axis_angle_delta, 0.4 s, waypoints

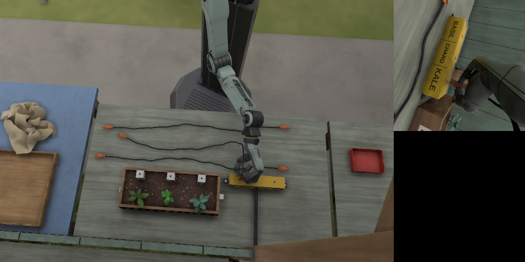R 586 396 92, 84 -26 -48, 29 96 -3, 2, tips 23 40 128, 24 69 131, 8 54 75, -14 52 67. Base. Camera 925 370 1457, -31 -16 -94, -46 89 0

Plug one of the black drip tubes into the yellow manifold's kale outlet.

position: 0.2 0.0 -0.6; rotation: 0.92 0.39 0.05 0.2; gripper: 0.1; thumb: 0.1 0.7 -0.3; index: 0.1 -0.7 -0.4; middle: 0.0 0.0 0.0; ring: 0.0 0.0 0.0
base: 0.0 0.0 0.0
